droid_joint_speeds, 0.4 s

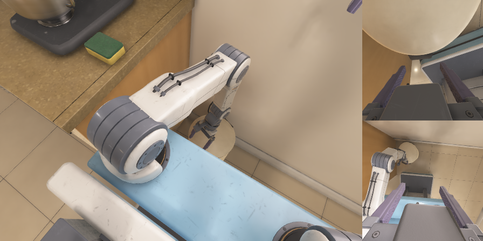R joints -21 0 85 0 95 21, 578 -68 1170, 0 0 -100, 0 -100 0, 80. L joints -10 99 79 -10 26 -1, 548 158 424, -38 14 -91, -35 -94 0, 80. Torso joints 622. Camera 213 34 1343, 38 25 -89, 54 -84 0

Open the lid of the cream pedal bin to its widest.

[0.00, 0.00, 0.00, 0.00, 0.00, 0.00, 0.00, 0.05, 0.37, -0.34, -0.06, -0.04, 0.01, 0.00, 0.000]
